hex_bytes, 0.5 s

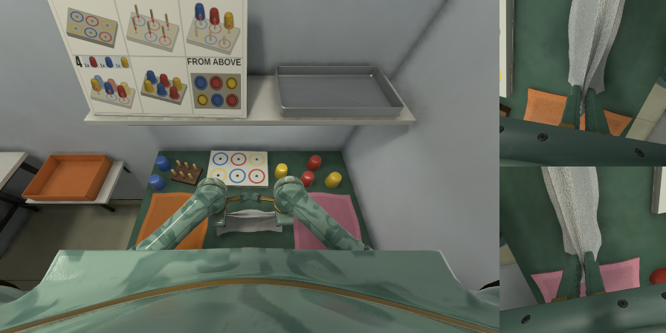R 103 634 196, 0 100 6, -3 -6 100, 8. L -96 633 194, 1 100 7, 1 7 -100, 8. Base. Head 0 58. Camera 747, 0 85 53, 100 0 0

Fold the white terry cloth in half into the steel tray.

7F78AB4FA6CA7F8804EE17F975C4FB942807804EE6800800800800800
